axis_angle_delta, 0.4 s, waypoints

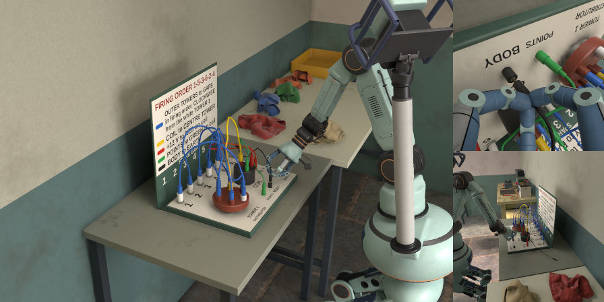R 412 23 80, 44 52 -73, 46 57 68, 1, tips 0 -5 130, 9 4 133, -9 4 134. Base. Camera -216 1557 1048, 42 -78 -47, -88 -47 0

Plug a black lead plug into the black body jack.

position: 0.0 0.0 -1.2; rotation: -0.24 0.97 0.03 0.2; gripper: 0.0; thumb: 0.0 0.8 -0.5; index: -1.8 -0.9 -1.5; middle: 1.8 -0.9 -1.5
